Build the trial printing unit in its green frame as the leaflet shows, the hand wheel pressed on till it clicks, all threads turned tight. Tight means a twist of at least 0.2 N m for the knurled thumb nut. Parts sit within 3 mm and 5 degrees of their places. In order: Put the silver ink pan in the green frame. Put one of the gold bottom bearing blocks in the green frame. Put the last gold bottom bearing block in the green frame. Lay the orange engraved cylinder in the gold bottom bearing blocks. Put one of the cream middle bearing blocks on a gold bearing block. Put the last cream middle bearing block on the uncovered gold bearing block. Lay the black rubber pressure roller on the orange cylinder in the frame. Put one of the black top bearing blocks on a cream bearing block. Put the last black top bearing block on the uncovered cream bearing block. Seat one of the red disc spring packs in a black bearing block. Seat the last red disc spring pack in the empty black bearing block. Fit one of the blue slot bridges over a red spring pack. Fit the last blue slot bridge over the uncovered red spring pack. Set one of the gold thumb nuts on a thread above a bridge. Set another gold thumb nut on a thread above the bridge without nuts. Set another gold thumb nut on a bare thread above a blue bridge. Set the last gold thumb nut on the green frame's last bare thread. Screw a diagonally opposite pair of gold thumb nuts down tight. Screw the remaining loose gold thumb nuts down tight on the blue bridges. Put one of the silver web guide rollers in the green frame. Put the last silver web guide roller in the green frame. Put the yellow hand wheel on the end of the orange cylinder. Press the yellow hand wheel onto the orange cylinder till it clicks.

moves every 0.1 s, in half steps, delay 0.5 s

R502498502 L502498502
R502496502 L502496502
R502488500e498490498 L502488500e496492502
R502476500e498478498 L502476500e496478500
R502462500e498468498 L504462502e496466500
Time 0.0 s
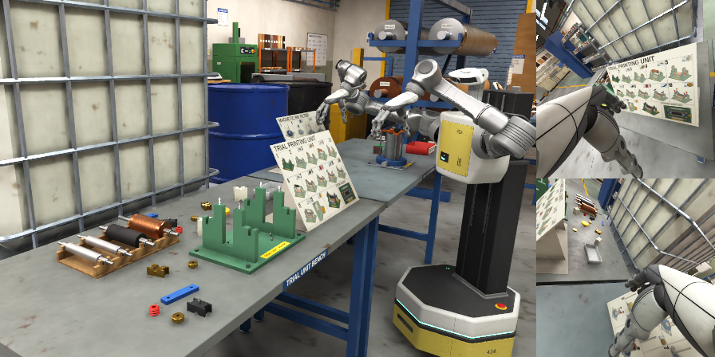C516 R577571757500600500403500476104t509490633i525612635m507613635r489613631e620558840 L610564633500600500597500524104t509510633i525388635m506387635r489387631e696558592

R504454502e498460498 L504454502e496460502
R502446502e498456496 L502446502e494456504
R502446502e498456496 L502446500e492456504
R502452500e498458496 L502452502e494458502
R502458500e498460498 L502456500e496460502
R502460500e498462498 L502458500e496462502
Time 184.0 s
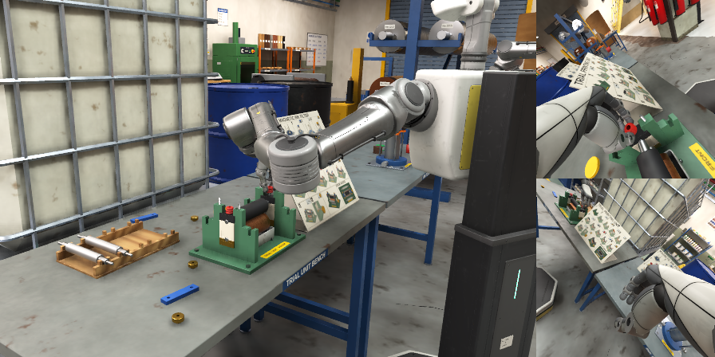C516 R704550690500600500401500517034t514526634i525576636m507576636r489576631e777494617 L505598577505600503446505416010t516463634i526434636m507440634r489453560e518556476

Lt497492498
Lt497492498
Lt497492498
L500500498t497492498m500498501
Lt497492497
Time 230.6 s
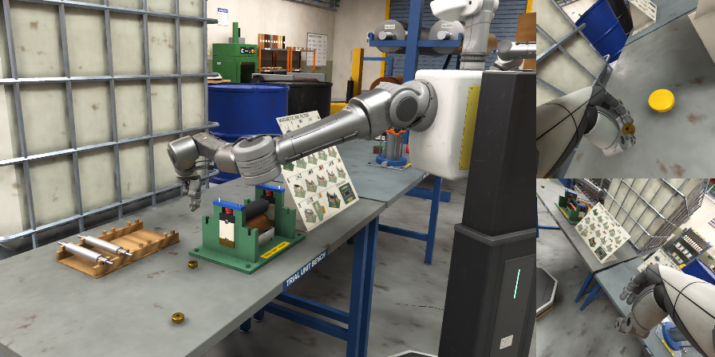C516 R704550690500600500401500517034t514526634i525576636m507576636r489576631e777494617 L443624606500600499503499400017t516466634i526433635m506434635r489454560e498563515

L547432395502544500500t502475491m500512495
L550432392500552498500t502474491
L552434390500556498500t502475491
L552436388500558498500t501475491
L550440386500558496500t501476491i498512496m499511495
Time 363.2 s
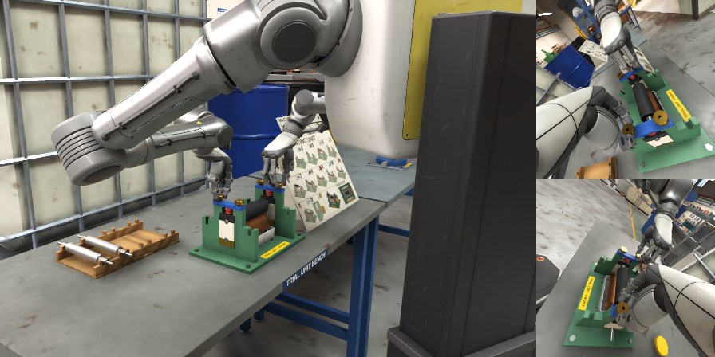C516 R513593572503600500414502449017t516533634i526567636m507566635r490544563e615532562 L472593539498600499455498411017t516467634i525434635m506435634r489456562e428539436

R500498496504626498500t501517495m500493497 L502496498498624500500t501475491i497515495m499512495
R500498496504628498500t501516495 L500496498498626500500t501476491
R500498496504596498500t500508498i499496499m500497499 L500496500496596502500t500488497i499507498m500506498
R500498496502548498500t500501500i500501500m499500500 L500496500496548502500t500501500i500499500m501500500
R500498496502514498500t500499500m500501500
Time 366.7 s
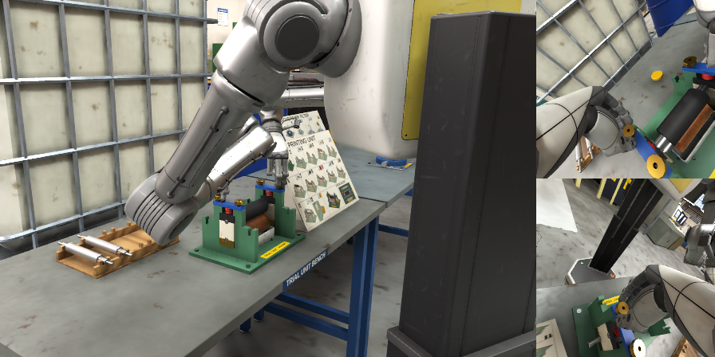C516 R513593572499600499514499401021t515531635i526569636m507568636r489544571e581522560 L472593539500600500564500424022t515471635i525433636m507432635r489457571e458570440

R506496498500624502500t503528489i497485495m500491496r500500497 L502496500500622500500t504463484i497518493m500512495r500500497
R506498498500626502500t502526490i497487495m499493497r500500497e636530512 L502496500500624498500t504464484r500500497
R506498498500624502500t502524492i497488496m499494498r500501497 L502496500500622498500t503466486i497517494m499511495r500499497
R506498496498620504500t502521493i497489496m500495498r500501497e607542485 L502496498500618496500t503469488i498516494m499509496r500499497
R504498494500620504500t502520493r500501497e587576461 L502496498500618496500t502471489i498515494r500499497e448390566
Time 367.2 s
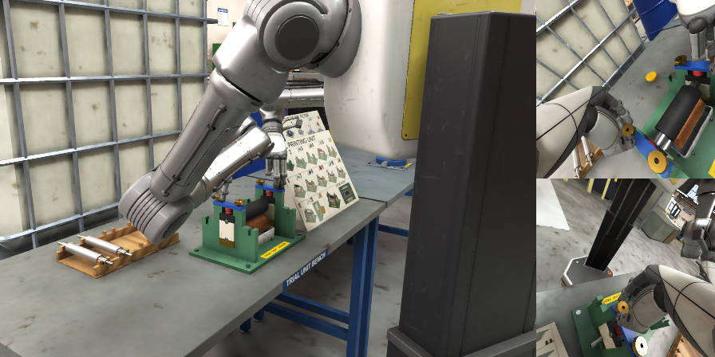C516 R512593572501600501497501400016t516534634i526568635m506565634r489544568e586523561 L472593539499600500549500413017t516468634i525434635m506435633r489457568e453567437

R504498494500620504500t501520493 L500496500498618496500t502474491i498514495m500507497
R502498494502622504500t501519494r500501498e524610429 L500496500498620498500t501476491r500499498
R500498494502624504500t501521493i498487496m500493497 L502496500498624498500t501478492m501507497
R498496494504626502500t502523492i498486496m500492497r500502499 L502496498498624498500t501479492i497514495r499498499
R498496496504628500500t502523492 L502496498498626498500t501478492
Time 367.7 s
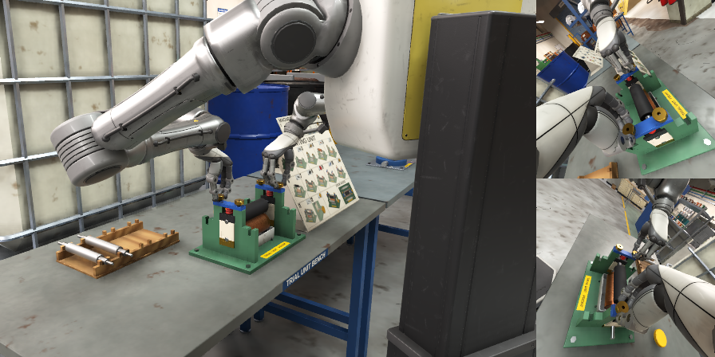C516 R513593572503600500410502456017t516534634i526568635m506566634r489545563e617530563 L472593539498600499447498415017t516467634i525433635m506435634r489456563e428539436

R498496496502628500500t502524492 L502496498498626500500t501476492i498515495
R498496496502616500500t502523492i498488496m499494498e392544436 L500494498496614500500t501474490i498516494m499510496
R498496496504572498500t501522492i498489496m499495498 L500494498496572502500t501473490i498517494
R498496496504528498500t501521493 L500496498498528502500t501473490
Rt501520493i498490496m500496498 Lt501474490
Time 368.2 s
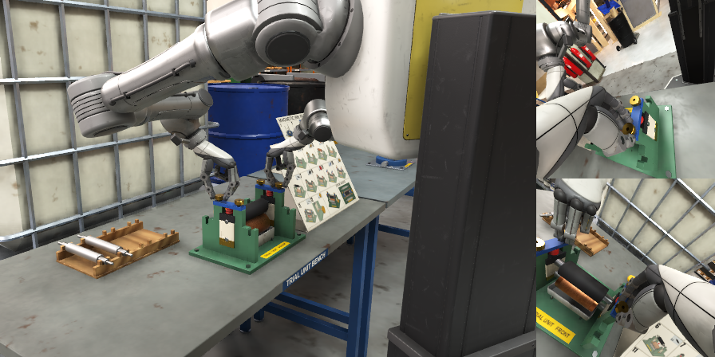C516 R513593572501600498418501558017t516534634i525568635m507566634r489546560e621556546 L472593539499600501400499505017t516466634i526432635m507434634r489454560e428526460

Rt501520494i498490497 Lt501475490
Rt501515496i499492498m500497499 Lt500482494i497511496m500507497
Rt500504499i500498500m500499500 Lt500495498i499503499m500502499
Rt500499500i501500500m499500500 Lt500501500i500499500m500499500
Ri500501500m500501500
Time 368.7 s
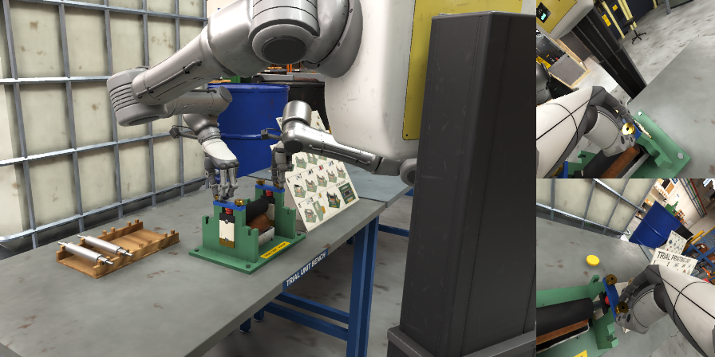C516 R513593572500600499482501598017t516533634i526567635m506565634r489547560e603566533 L472593539500600500431500572016t516466634i527433635m506434634r488453560e438524478

Rt500499500 Li500499500m500499500
Ri499501500m501501500 Lt500501500
Rt500497500i500503500m500503500 Lt500502500i500498500m500498500
Rm500504499
Lm500498500
Rm500502500r500499502 Lm500499499
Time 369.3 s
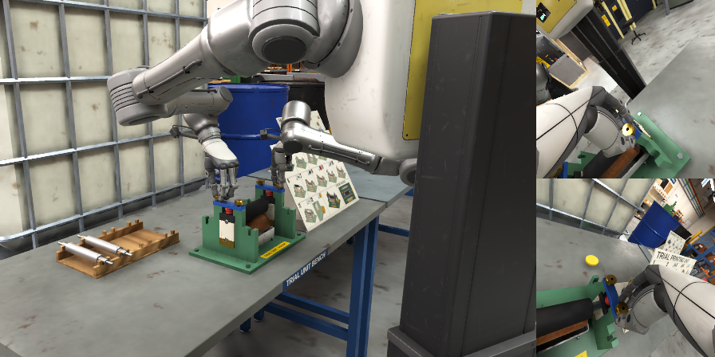C516 R513593572500600500482500598020t515531635i526569636m506566635r489547560e602566533 L472593539500600500431500572021t516468634i527431635m506432634r488453560e438524478

R502498500500488500500t500501500r500497506 L502496498500488500500
R502496500500446500500r500497507 L504496498500446500500
R502494500500402500500m501500501r500498507e586460559 L502494498500404500500m500500501r500501503
R504494498500380500500r500499505 L502496496502382500500r500502505
R504494498498374502500r500500504 L502496496502376500500t500501500i499499500m501499501r500501506e451512392
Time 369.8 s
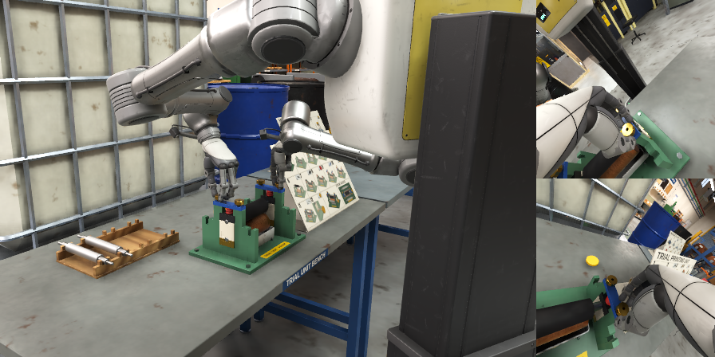C516 R513593572500600500482500598027t515528635i526572636m506571634r489547560e602566533 L472593539500600500431500572025t515470634i527429635m506430635r488453560e438523478

R504496498496374502500 L502498496502374498500r501501506
R504494500496376504500r500500501 L500498498504374498500r501501505
R504494502496378504500 L502498498504378498500r501502504e487534400
R502494504496380502500e460400561 L506498498504382498500r500501503e519580409
R502494504496382502500 L506498498504382498500
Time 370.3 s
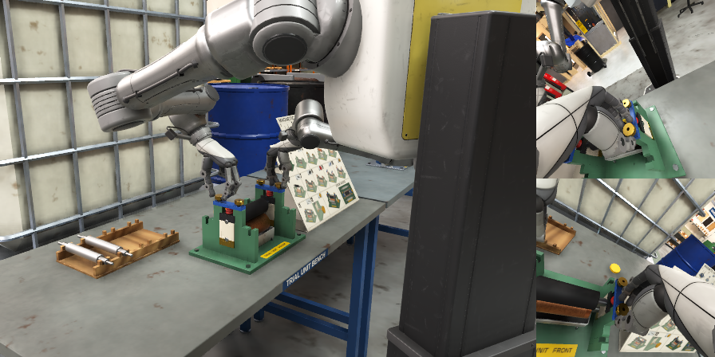C516 R513593572502600500432501573027t515529635i526572636m507572635r489544569e616560542 L472592539498600500403499525025t515470634i527429636m506429635r488454563e431526466

R500494498496380502500 L504500498506382500500e570624446
R498492496496378502500 L504498498506380502500
R498494496496376500500 L504500498504376502500
R500496498496374498500 L504500500502374502500
R500500498498380498500t501503500i500497500m500498500 L504502500500380504500i500502500
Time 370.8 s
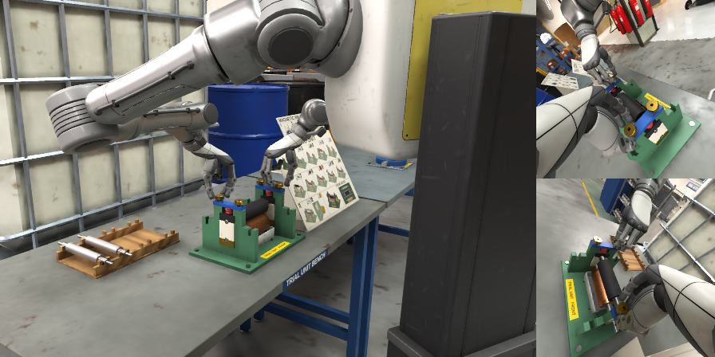C516 R513593572502600501404502473027t515529635i526572636m507572635r489543571e621534561 L472592539499600498433498426027t515471634i526428636m507428635r490457570e425533440

R500498496498418498500t501506500i500494500m500495500 L506502498500418504500t500501500i500505500m500504500
Rt501506500i500494500m500494500 Li500505500
Rt501506498i499497499m500498499 L504498498500492504500i500506500m500504500
R504498498502500498500t502520493i498491496m499493496r500500498 Li500501500m500499500
R504498498t503526490i498488495m499491495r500500497 Lt501490498i499505498m500503498r500500499
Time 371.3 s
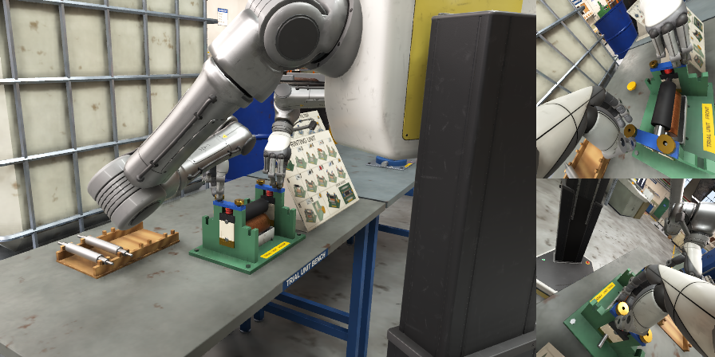C516 R513593572499600500478500402027t515529635i526572636m507572636r489543571e592524563 L472592539501600500533499406027t515471634i526428636m507428635r489456571e447563435

Rt502522493i499490497m499492497r500500497 Lt502475493i498512496m499510496r500500497
Rt502527490i498487496m500490496r500500497 Lt504463485i497518492m499517492
R504496496500504500500t503531487i497484495m500489495r500500497 L502496498500506500500t503469488i497515494m499512495r500500497
R504496496500544500500t503532486i497484494r500500497 L502496500500546500500t503466485i497516493m500512494r500500497e453470478
R506498498500590500500t503530487i497485494r500500497e593520525 L502496500500590500500t504464484i496518493m500514494r500500497
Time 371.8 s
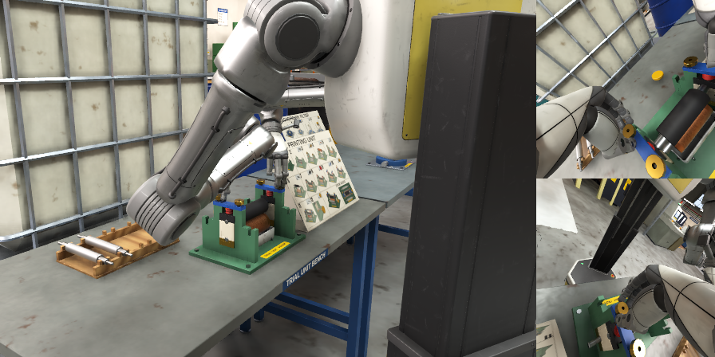C516 R513593572500600499514499401019t516532634i526568635m507568635r489543571e580522559 L472593539500600500565500424023t515472634i526433636m507432635r489456571e458570440

R506498498500620500500t502528489i498486495m499492497r500501497 L502496500500618500500t504463483r500500497
R506496496500626502500t502527489r500501497 L502496498500624500500t503466485i497517493m499513494r500499497
R506496496500626502500t502526490i498487496m500493497r500501497 L502496498500624498500t503469487i498516494m499512494r500499497
R506498496500622502500t502525491i497488496m500494497r500501498 L502498498500620496500t502473489i498514494m499511495r500499497
R504498494500620504500t501523491e593560471 L500496498500618496500t502475491i497513496m500510496
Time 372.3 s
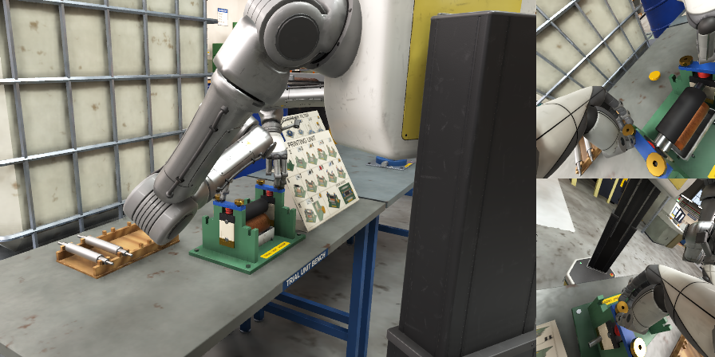C516 R512593572500600500504500400016t516534634i526568635m507565634r489543566e583523560 L472593539500600500555500417016t516468633i526435635m506436633r489456567e455568439

R504498494500618504500t501522492r500502499e570590450 L498496498500616496500t501476491i497512496m500509496r500499498e465406577
R502496494500620504500t501523492 L498496500498618498500t501476492
R500496494502624504500t501524491i498486495m500492497 L500496500498622498500t501478492r500498499
R498496494504626502500t501526490i498485495 L500496500498626498500t501478492i497514495
R498496496504626500500t501526490 L500496498498626498500t501477492
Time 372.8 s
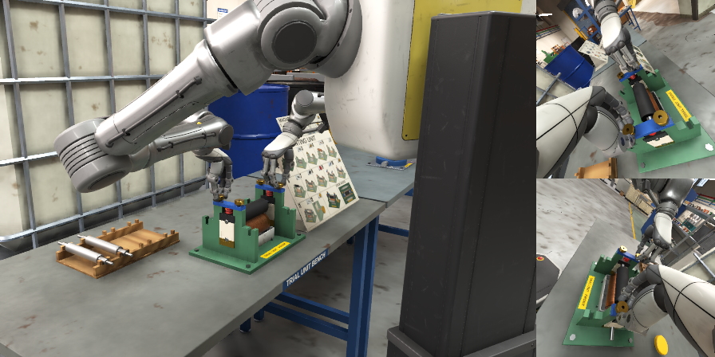C516 R513593573503600501414503449016t516534634i526568635m507566634r489545561e615530563 L472593539498600499454498411016t516467633i527435635m506435633r489455562e429541435

R496496496504628500500t501526490 L500496498496626500500t501477491m499511495
R496496496504626500500t501524491i498487496m500493497 L502496500496624502500t501479492i497513495m499510495
R498496496504592500500t500511497i499494499m500497499 L500496500496590502500t500490497i499506498m500505498
R498496498502544498500t500501500i500501500m500501500 L500496500498542500500t500501500i501500500m501500500
Rt500500499i500501500 Li501500500m501499500
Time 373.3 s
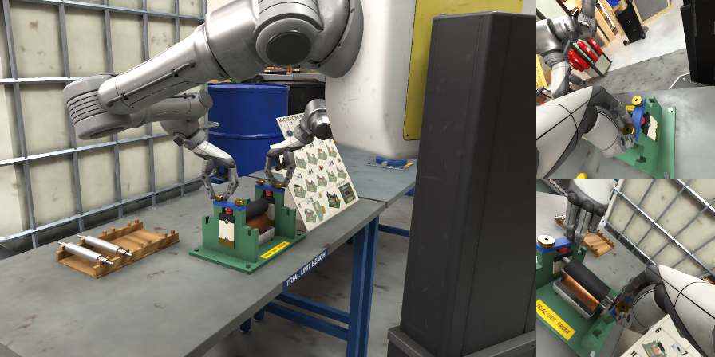C516 R514593572501600499413501550017t516534634i526569635m506566634r489547560e622554547 L472593539499600501400499496017t516467633i526434635m507434634r489453560e427526457

R498496498t500500499i500502500m500501500 L500496498500502502500t500501500i500499500
Rm500501500 Lt500501500m500499500
Rt500500499i500502500m500502500 Lt500502500i499499500m500499500
Rt500499500m500503500 Li499498500m500498500
L502498498500498500500
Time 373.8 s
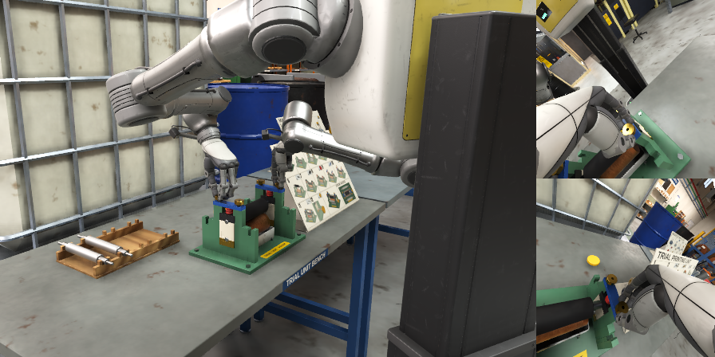C516 R514593572500600499481501598018t516533634i526568636m506566634r489547560e603567532 L472593539500600500430500572018t516467633i527433635m506433634r489453560e438524478

R502496498500466500500 L502496498500466500500
R502494500500418500500m500499500e576468553 L502494498500418500500e466506445
R504494500500384502500m500499500r500499502 L502496496500386500500m500501500r500501501
R504494498498374502500m500499500 L502496498502376500500
R504496498498374502500m500501500 L502498498502374498500
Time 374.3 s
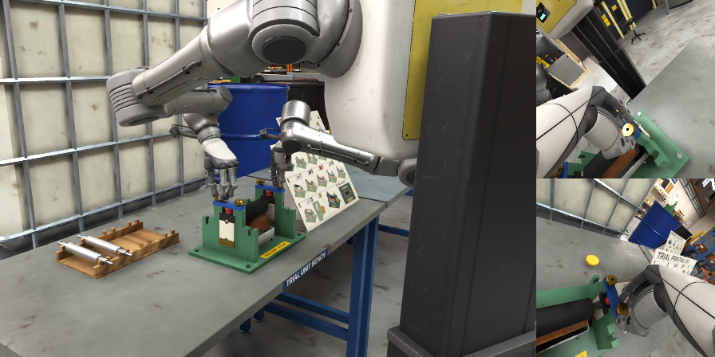C516 R513593572500600500481501598024t515530633i526571635m506569634r489547560e602567532 L472593539500600500431500572023t515470633i526430636m507430634r489453560e438524478

R504496500498374504500r500499502 L500498498504374498500i500499499m500499500r500501503
R504496502496376504500r500499503 L500498496504378498500t500500501i500499500r500501505
R504494502496380504500m500501500r500499504 L504498496504382498500r500501506e503558404
R502494502496382502500m500501501r500499505 L506498496504382498500r500501504e535598417
R500494502496382502500i500501500m500501501r500499505e411444527 L506498498504380500500m500499501r500501503
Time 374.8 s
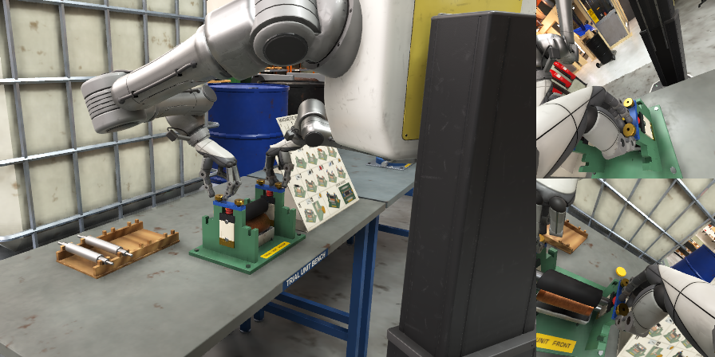C516 R513592572502600500422501563025t515529634i526571635m506569634r489546562e618558544 L472592539498600499401498511025t515470633i526429636m507430634r489454561e429526463

R500492498496380502500t500500501r500499504 L504498498504378502500t500501500r500501503
R500494496496376500500m500501500r500500503 L504498500506378502500r500501503
R500494498496374500500r500500502 L504500500504376502500
R500498498498374498500 L504502498502374502500
R500500498498400498500t501504500i500496500m500496500 L506502498502400504500t501496500i500505500m500504500r500500501
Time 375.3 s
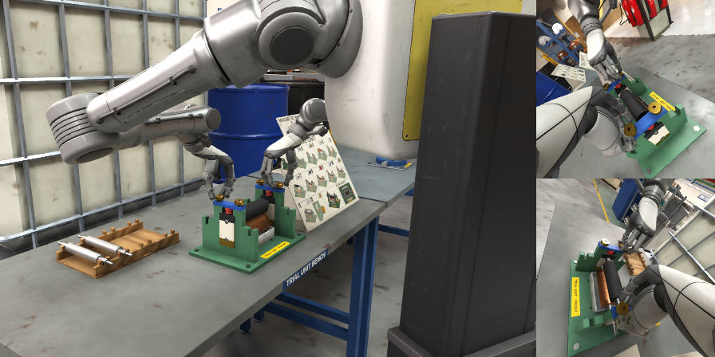C516 R513593572502600502408502461025t515530634i526571635m506571635r489544566e619532562 L472592539499600498442498418026t515470634i526428636m507429634r489455567e427537438

R502498496500448496500t501506500i500495500 L506500498500448504500t500499500i500506500m500505500
R504496498i500495500m500495500 L506498498500484504500i500506500m500505500
R504496498502498498500t500503499i500499500m501500500 L504498498t500495499i499502499m500501499
Rt502516495i499494498m500495498r500500498 Lt502481495i498507497m500506497r500500498
Rt503528489i498488495m500489494r500500497 Lt503471490i498513495m499511494r500500497
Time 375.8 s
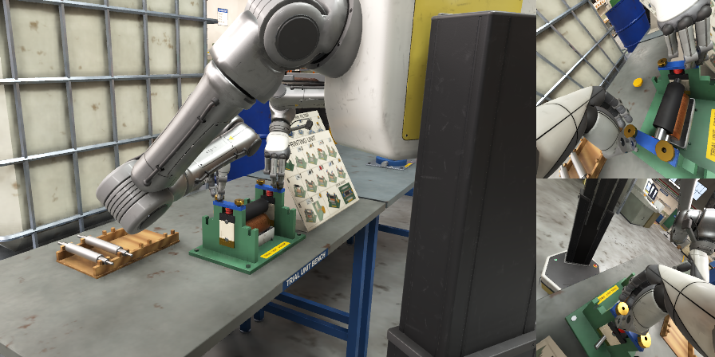C516 R513593572499600500491500400026t515530635i526572635m506572635r489544571e589524562 L471592539501600500545499411028t515472634i526428636m507428635r489457571e450565437

R504498496500526500500t503530488i498486495m499487494r500500497 L502498500500526500500t502478493i499510496m499508496r500500497
R504498496500572500500t503529489i498486495r500500497e571514520 L502498500498574500500t502475491i498512496m499509496r500500497
R504498496500610500500t503531488i497485495m499488495r500500497 L502496500500610500500t503472489i497513495m500509496r500500497
R504498496500624502500t503531487r500500497 L502496498500624500500t503468487i497514495m500511495r500500497
R504498498500626502500t503530488i497487496m500489496r500500497e634530510 L500496498500624498500t503466486i497516494m500512495r500500497
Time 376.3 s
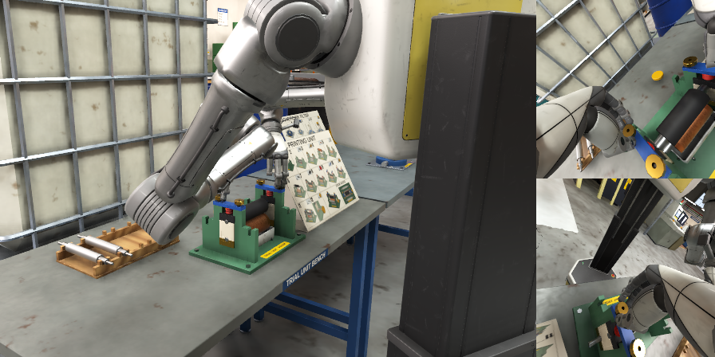C516 R513593572500600500514500401020t516532635i526569636m507568635r489544571e580522559 L472593539500600500565500424020t515469634i525433635m507433634r489457571e458570440

R504498498500624502500t503529489m500490496r500501497 L500496500500620496500t503466485m500513494r500499497
R502498496500620504500t502527490i498487496m500491496r500501497e601554477 L500496500500618496500t503468487i498516494m500512495r500499497
R502498496500620506500t502525491i498487496m500491496r500501497e580584455 L498496500500618496500t502470488i498515494r500499497
R502498496500620506500t502523492i498489496m500492497 L498496500500618496500t502472489i498514495m499511495r500499498e483428585
R500498496502622504500t502522492r500501498e514608426 L500496500500620498500t501474490i498513495m499510496
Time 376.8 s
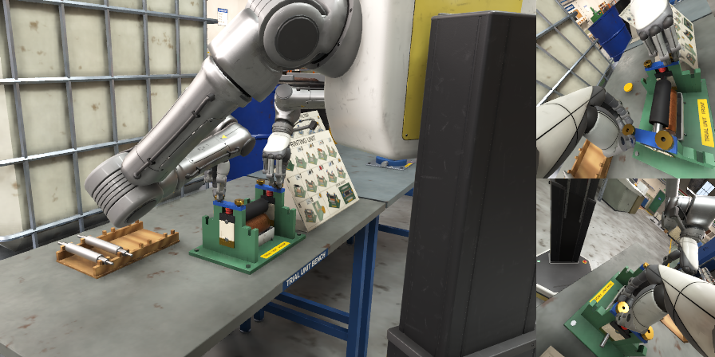C516 R513593572502600501451502413016t516534634i526567635m506566634r489544566e601527563 L472593539498600499504499400017t516467634i525434635m506435634r489457566e440556433

R498498496502624502500t501521493i498490497m500492497 L500496500498624498500t501476491r500498499
R498498496502628500500t501521493r499502499 L500496500498626498500t501477491m500509496
R498496498504628500500t502522492i498489497 L502496500498626498500t500477492i497513496
R498496498504626500500t502523492 L502496500498624500500t500477492
R498496498504608500500t502522492i498490497 L502496500496606502500t500476491i497514495m500511495
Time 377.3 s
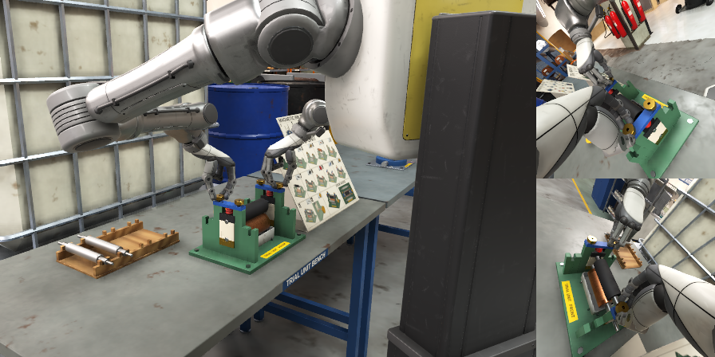C516 R513593572502600499400502500017t516534634i526568635m507567634r489545562e624541557 L472593539498600500415498447017t516466633i526433635m507434634r489455561e425529445

R500496498504562498500t502522493i498491497m499493498 L502496500496562502500t500476491
R500496498502524498500t502522493e472498495 Lt500476491
R500496498502504498500t501522493 Lt500476491
Rt501521493m500493497 Lt500476491
Rt501521493i499491497 Lt500475491
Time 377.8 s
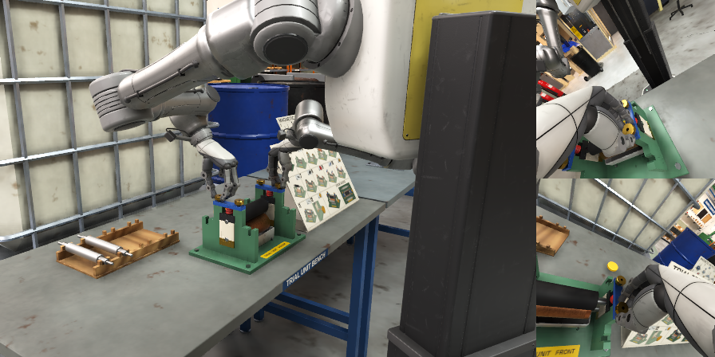C516 R513593572500600498455501590017t516533634i526567635m507566634r488547560e610565536 L472593539500600501414499551017t516466633i526433635m506434634r489453560e434525472

Rt501513496i499495498m500496498 Lt500485495i498509497m500507497
Rt500502500i500499500m500499500 Lt500497500i500501500m500501500
Rt500499500i500501500m500501500 Lt500501500i500499500m500499500
hold
Rt500500499i500501500m500501500 Lt500501499i500500499m500500499
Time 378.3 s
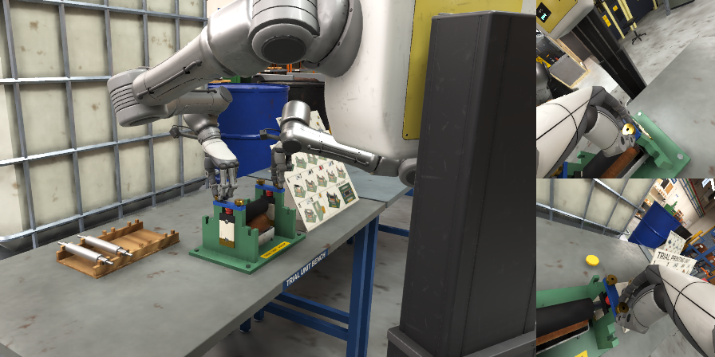C516 R513593572500600500482500598017t516533634i526567635m506566635r488547560e602567532 L472593539500600500431500572017t516466633i526433635m507434634r489453560e438524478

Ri500501500m500501500 Li500499500m500499500
Rt500498500i500504500m500504500 Lt500502500i500498500m500498500
Rt500497500i500503500
hold
Rr500499503
R502498498500482500500t500501500r501497507 L502496498502482500500r500502504
R502496500500436500500t500501500r501497507 L502496498502438500500i500499500m500499500r500503507e473504459
R502494500500396500500r501498507 L502494496500398500500t500501501r500503507
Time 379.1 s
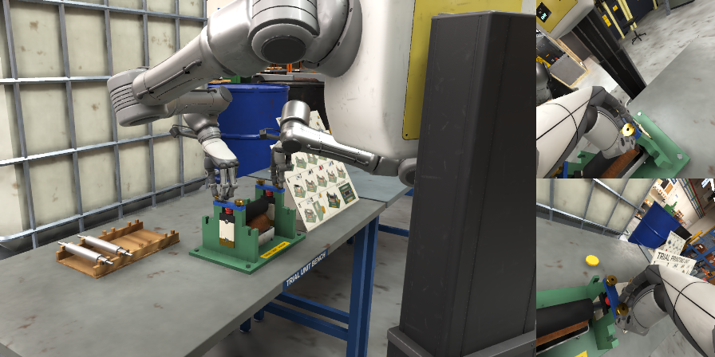C516 R513593572500600500482500598024t515530634i526571635m506570635r488547560e602567532 L472593539500600500431500572023t515469633i526430635m507430635r489453560e438524478

R504494498498378502500m501500500r500499505 L502494496500378500500r500501506
R504494498498374502500 L500496496502374500500
R504494500498374504500 L500498498504374498500m500499501r500500503
R504496502496376504500 L500500498504376498500
R504496502496378504500 L502500496504380498500i499500500e495546402
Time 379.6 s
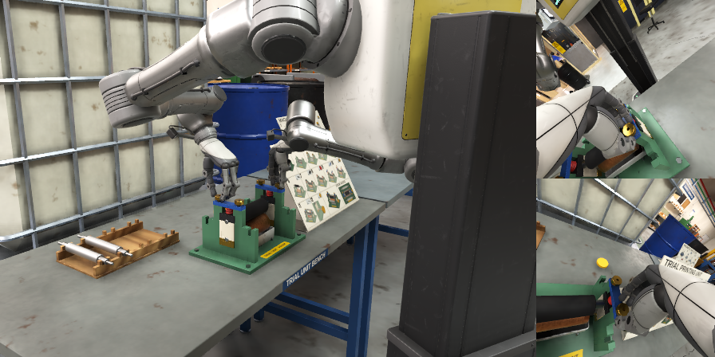C516 R513593572501600500455501589027t515529634i526572635m506572635r489544567e606565535 L472593539499600500414499550025t515470634i526428635m507429635r489456565e436524475

R504494504496380502500 L504498496504382498500e521582411
R502492502496378502500 L506498496504380498500
R498492500496376502500 L506498498504376500500
R498492498496374502500 L504498500504374502500e595628483
R500494498496374500500 L502500500504374504500
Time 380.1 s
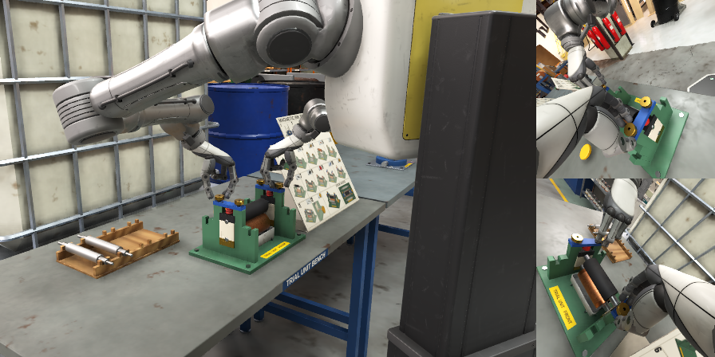C516 R513593572502600501400502500027t515529634i526572635m507572635r489543571e624545554 L471592539498600498416498446027t515471634i526428635m507428636r489457571e425528448

R500496496498372498500 L502502498502374504500
R500500496498388498500t500503500i500497500m500498500 L504502498502388504500t500499500i500502500m500503500
R502498496498434498500t501505500i500495500m500495500 L506502498502432504500i500505500m500506500
R504496498500476498500t501505500i500495500
R504498498t500500499i500496500m500495500 Li500505500m500505500
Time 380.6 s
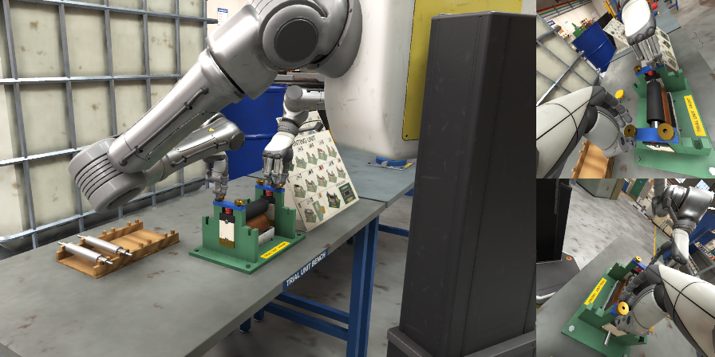C516 R513592572500600501453501412027t515529634i526572635m507572635r489543571e605527564 L472592539501600499507499400027t515471634i525428635m507428636r489457571e437553433

Rt501512496i499495498m499497498 Lt501491498i500502499m500502498
Rt503527490i498488495m499490495r500500497 Lt502478494i499507497m499508496r500499497
Rt505538484i497483493m499485492 Lt504467487i498513494m499513492r500500497
Rt505539483i497482493m499484493r500500497 Lt504465485i498515494m499515493r500500497
R502496496500514500500t504538482i497481492m499484492r500500497 L502496500500514500500t504465485i498516494m499515493r500500497
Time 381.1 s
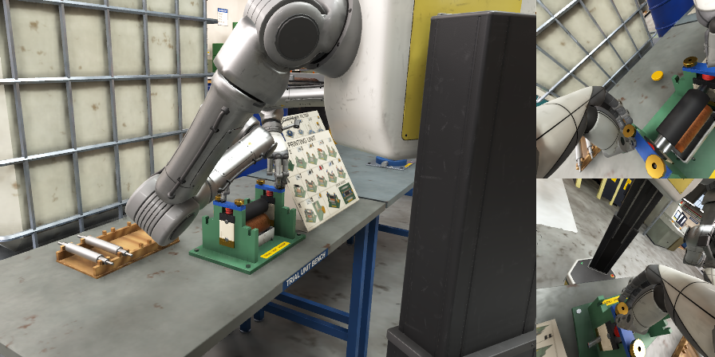C516 R513593572499600499515499401020t515531635i526568636m507568635r489543571e581522560 L472593539500600501565500424022t515471635i525432636m507433636r489457571e458570440

R502498496500558500500t504536483i497482493m499485493r500500497 L500496500500558500500t504465485r500500497e439460474
R504498496500602500500t503534485i496483494m500487494r500500497 L500496500500600500500t503466486i497515495m500514494r500500497
R504498496500622500500t503530487i496485495m500489495r500501497e631532522 L500496500500622500500t503468487i497513495m501512494r500499497
R504498498500626500500t502528489i497487495m500490495r500501497 L502496500500624498500t502471489i497512496m501511496r500499497
R504498498500624502500t502525490i498487495m500491496r500501497 L502496500500622498500t502474490i498511496m500510496r500499497
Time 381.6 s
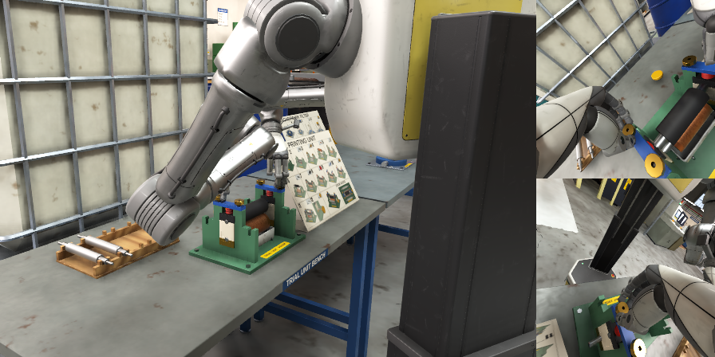C516 R513593572500600500514500401016t516534634i526567635m506566634r489543568e580522560 L472593539500600500564500423016t516467634i526434634m506435634r489456568e458570440

R504498496500620504500t501523492i497488496m500492497e609546484 L500496498500620496500t501476492i498510497m499509497r500499497
R502498496500620504500t501522492i497489496r500501498e585576461 L500496498500618496500t501478492i499509497m499508496e446388562
R502498496500620504500t501521493 L498496500498616496500t501480493r500499499
R500498496502622504500t501522492r500502499e526608429 L500496500498620498500t501481494m500508497r500499499
R500498496504624502500t501523492i498488496m500491496 L500496500498624498500t501479493i498512496m500509496
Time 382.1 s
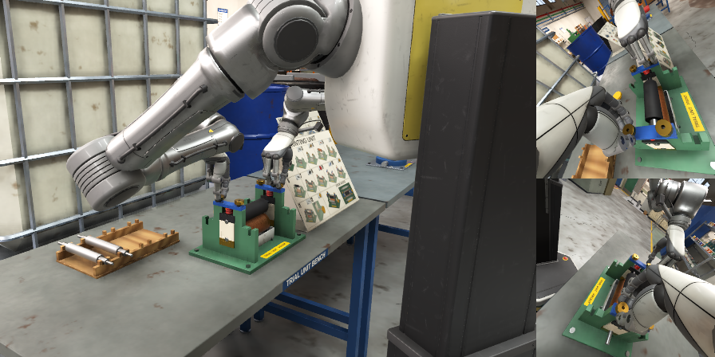C516 R513593572502600501430502428016t516534634i526567635m506566634r489544563e605528564 L472593539498600499479499402017t516467634i525434635m507435635r489455563e436552433

R500498498504628502500t501525491m500490496 L502496498498626498500t501476491i497516495m500510496
R500496498504630502500t501527490i497487496 L502496496496626498500t500478493i497515495m500508497
R500496498504628500500t502529489i497485495m500489495 L504496496496624500500t501476491i497517494m501509496
R498496496504620498500t502529489m500490496e390544432 L502496494496618502500t501476491
R496496494504578498500t501528490i497485495m500495498 L500494492498576502500t500477491m501505497
